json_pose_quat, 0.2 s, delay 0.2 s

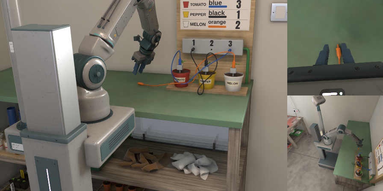R 640 47 74, 18 44 -88, 91 -41 -1, 30. Base. Camera -915 -595 540, 88 35 -33, 35 -93 -4
{"arm": {"position": [0.640, 0.047, 0.074], "rotation": [0.139, -0.815, -0.525, -0.202], "gripper": 0.030}, "base": [0.000, 0.000, 0.000]}

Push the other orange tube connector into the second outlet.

{"arm": {"position": [0.640, 0.046, 0.064], "rotation": [0.137, -0.816, -0.524, -0.203]}}
